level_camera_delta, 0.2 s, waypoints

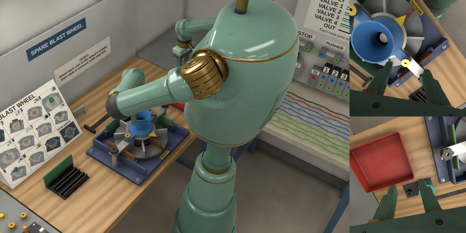R 98 1175 1603, 0 100 0, -65 0 -76, 38. L -110 1206 1268, 0 100 0, -1 0 -100, 54. Base. Camera 1438, 3 69 73, 100 -5 0

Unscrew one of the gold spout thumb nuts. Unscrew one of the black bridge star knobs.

R460500450500513500500 L470540470500552500500 B500500500
